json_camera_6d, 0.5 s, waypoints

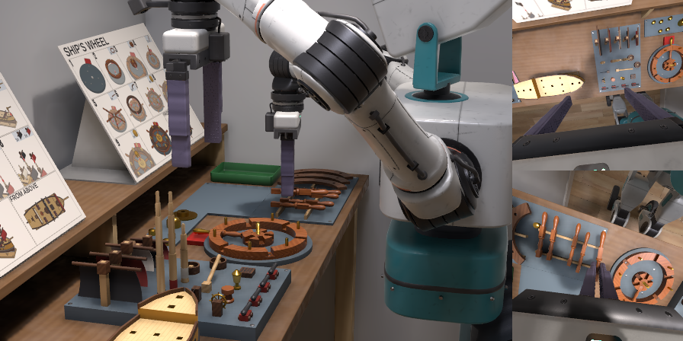R 65 38 1756, 0 97 24, -11 24 -97, 9. L -82 -35 1199, 1 96 27, 26 -27 93, 128. Base. Camera 584, -1 -96 -27
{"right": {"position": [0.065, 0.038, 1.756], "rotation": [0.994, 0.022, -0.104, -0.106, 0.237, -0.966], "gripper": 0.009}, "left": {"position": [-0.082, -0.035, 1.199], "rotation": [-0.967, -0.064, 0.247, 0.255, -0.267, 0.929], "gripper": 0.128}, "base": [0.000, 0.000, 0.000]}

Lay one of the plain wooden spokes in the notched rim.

{"right": {"position": [0.039, 0.068, 1.663], "rotation": [0.775, -0.181, 0.605, 0.612, -0.026, -0.791], "gripper": 0.000}, "left": {"position": [-0.082, -0.035, 1.199], "rotation": [-0.967, -0.064, 0.247, 0.255, -0.268, 0.929], "gripper": 0.128}, "base": [0.000, 0.000, 0.000]}
